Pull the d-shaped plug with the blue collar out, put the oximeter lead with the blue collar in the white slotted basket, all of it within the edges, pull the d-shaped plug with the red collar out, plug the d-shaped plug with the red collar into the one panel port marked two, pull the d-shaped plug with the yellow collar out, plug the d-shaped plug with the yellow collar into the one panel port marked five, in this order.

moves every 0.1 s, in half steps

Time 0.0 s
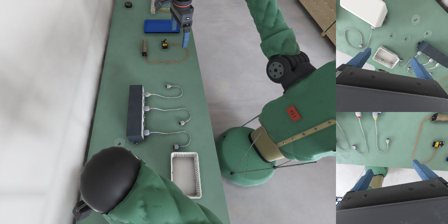C562 R514614403500600500465500594110e597580497 L481617258500600500465500594110e589579194

R504496498 L504498498
L504500504500500502500
L505504511500502504491
L508516525499504506500
L510528541499506510489
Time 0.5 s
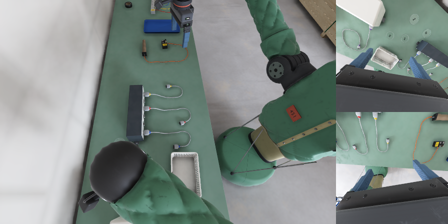C562 R514613403500600500465500594110e597580497 L481619260498600500466500594101e589579193

R502498500 L512540559497508514500
L515550572496510518488e485510513
L516558582496512520500
R504496498 L516558584496512522489
L518560586496512522500
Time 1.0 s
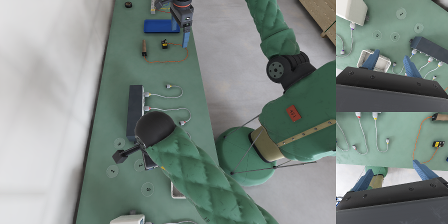C562 R514614403500600500465500594110e597580497 L485635282480598496477499597067e587581195

L518560584498512522488e473514526
L518560588498514522500e471512533
L516558588496512522489e466512539
L516558586496512522500e464516543
L516560588496514522490e461518547
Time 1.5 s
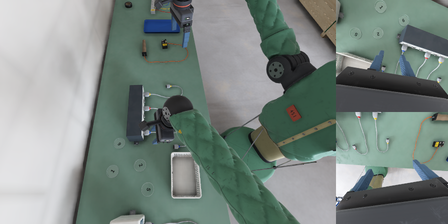C562 R514613403500600500465500594110e596580497 L488650303463593496487499599044e581583202

L511560577498512520500e464522545
L504560563498510520500
L496558544499508514500
L487550527
L483546514500502502500
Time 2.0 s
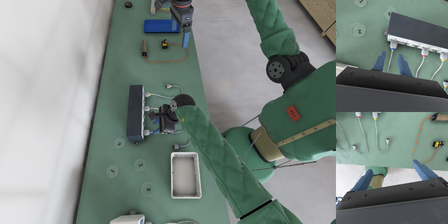C562 R514614403500600500465500594110e596580497 L487667319450587498495500600034e574588211

L481544508e476530524
L486534503
L490522501
L494512499
L496506498
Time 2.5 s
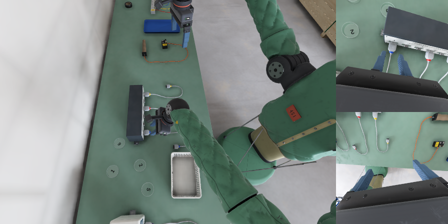C562 R514614403500600500465500594110e596580497 L483675319450587498496500600034e571593214

hold
hold
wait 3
L504496498
L504494498
L504494498
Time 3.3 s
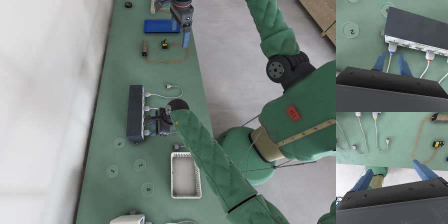C562 R514614403500600500465500594110e596580497 L483675319450587498496500600034e571593214

hold
hold
L500502498
L496508500
L490518499
L488524499
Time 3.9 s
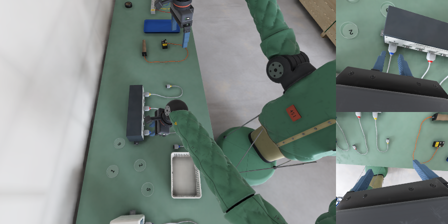C562 R514614403500600500465500594110e596580497 L482677319450587498496500600034e570595214

L488526499
L488522499
L490516497
L494510497e491512513
hold
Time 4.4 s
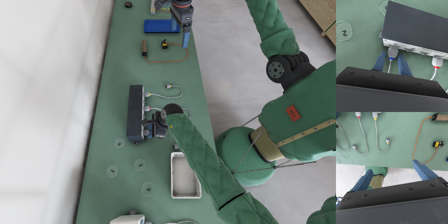C562 R514614403500600500465500594110e596580497 L478683319450587498496500600034e568599215

L502498500
hold
L502498498500500500466
hold
hold
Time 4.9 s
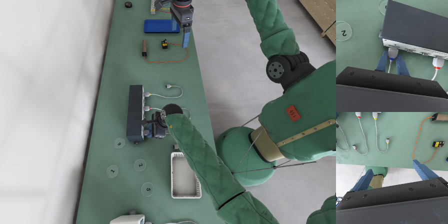C562 R514614403500600500465500594110e596580497 L478683319450587498496500600024e568599216

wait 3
L506496499
L512496499
L522496500
L534494501
L542484500500502500500
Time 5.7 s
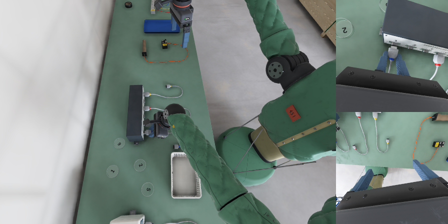C562 R514614403500600500465500594110e597580497 L482683319450586498496500600024e569598214

L544472498500508500500
L545454496500516500500e518480478
L543430496500528500500e527470466
L539410496500536500500e534470459
L539404496500538498500e534476457
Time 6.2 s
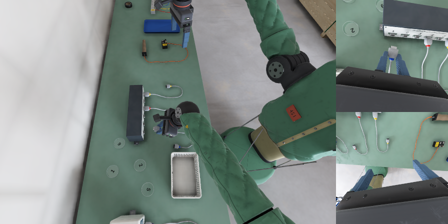C562 R514614403500600500465500594110e596580497 L492669319450586507514500599024e576590206

L539406494500538498500e534480459
L537404493500538500500e534482461
L535404493500540500500e530492463
L530404497500540500500e525494468
L528402497500538500500e521496474
